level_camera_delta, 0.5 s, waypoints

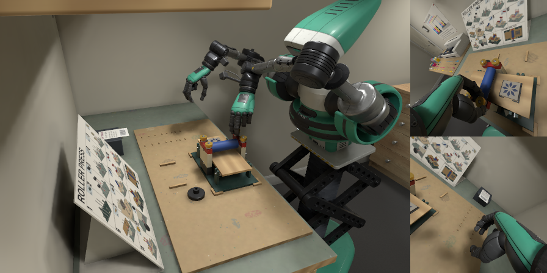R -33 429 1139, 0 100 0, -94 0 -35, 32, tips 15 24 124, 24 71 125, 6 71 125, -10 41 66, -21 39 59. L 119 466 920, 0 100 0, 36 0 93, 16, tips 15 -31 124, 24 -62 125, 5 -63 125, -10 -43 56, -22 -41 51. Base. Camera 1415, 0 47 88, 100 -1 0

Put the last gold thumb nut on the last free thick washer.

R500501500500500500500t500500500i500500500m499501500l500500500 L502501498500621499484t502472488i497515494m500515493r500500500l500499500 B500500500
